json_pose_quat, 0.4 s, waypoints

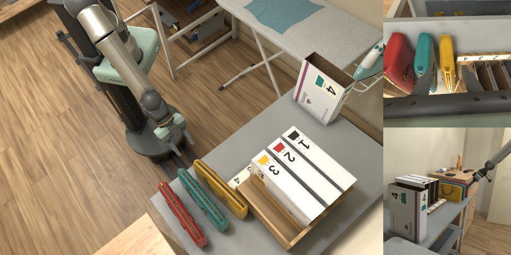R 469 -400 168, 51 -30 -80, 51 86 0, 54. Base. Camera 762 -809 1142, -26 44 -86, 95 29 -13
{"arm": {"position": [0.469, -0.400, 0.168], "rotation": [0.303, 0.251, 0.916, -0.081], "gripper": 0.054}, "base": [0.000, 0.000, 0.000]}

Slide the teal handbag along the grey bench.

{"arm": {"position": [0.453, -0.434, 0.135], "rotation": [0.325, 0.278, 0.899, -0.099], "gripper": 0.020}}
